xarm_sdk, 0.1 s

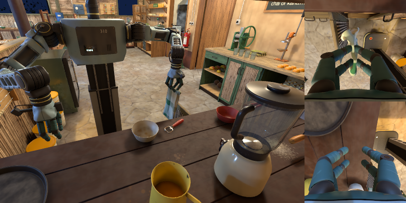R 492 -227 1000, 0 0 -100, -100 0 0, 30, tips 19 -23 131, 19 23 131, -19 23 131, -19 -23 131. L 291 395 998, -1 -1 -100, 0 -100 1, 0, tips 19 2 131, 19 -13 130, -19 -9 128, -19 7 128. Camera 1038 -49 1400, -80 33 -50, 37 93 2
right.set_servo_cartesian([491.8, -226.8, 999.7, -179.9, -0.2, -89.7])
right.set_gripper_position(227)
right.move_thumb(18.5, -23.0, 130.7)
right.move_index(18.6, 23.1, 131.2)
right.move_middle(-18.6, 23.0, 130.8)
right.move_ring(-18.6, -23.3, 131.0)
left.set_servo_cartesian([291.5, 395.0, 997.7, 179.4, 0.4, 0.1])
left.set_gripper_position(0)
left.move_thumb(18.6, 2.3, 130.6)
left.move_index(18.6, -13.4, 129.9)
left.move_middle(-18.6, -9.5, 128.0)
left.move_ring(-18.6, 6.8, 127.7)

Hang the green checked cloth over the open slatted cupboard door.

right.set_servo_cartesian([491.9, -226.8, 999.7, -179.8, -0.2, -89.7])
right.set_gripper_position(228)
right.move_thumb(18.5, -23.5, 131.2)
right.move_index(18.6, 22.8, 131.2)
right.move_ring(-18.6, -23.1, 131.2)
left.set_servo_cartesian([266.8, 446.9, 956.0, 180.0, 0.4, 0.1])
left.move_thumb(18.6, -26.4, 108.2)
left.move_index(18.6, 28.6, 97.7)
left.move_middle(-18.6, 25.2, 102.0)
left.move_ring(-18.6, -26.9, 101.7)
